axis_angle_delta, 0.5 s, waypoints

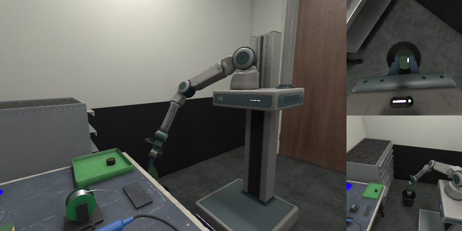R 435 -452 497, 25 -32 -91, -76 -65 2, 25. Camera 910 553 1028, -55 -82 -18, -82 56 -4

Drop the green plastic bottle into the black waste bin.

position: -0.1 0.0 -5.9; rotation: -0.16 0.87 -0.46 0.4; gripper: 1.9
